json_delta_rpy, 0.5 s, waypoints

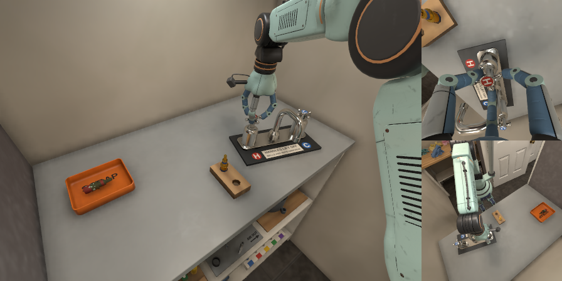R 484 -228 125, 0 0 -100, 49 -87 0, 40, tips 0 -27 146, 24 14 146, -25 15 146. Base. Camera 122 237 490, 60 -48 -64, -59 -80 5

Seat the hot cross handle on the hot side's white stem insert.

{"arm": {"position": {"x": -0.2, "y": -0.2, "z": -12.6}, "grip": 0.18, "thumb": {"thumb_x": 0.0, "thumb_y": 13.3, "thumb_z": -5.3}, "index": {"index_x": -15.2, "index_y": -10.6, "index_z": -7.0}, "middle": {"middle_x": 15.0, "middle_y": -10.9, "middle_z": -7.0}}, "base": {"forward": -0.6, "left": -0.2, "turn_left": 0.0}}
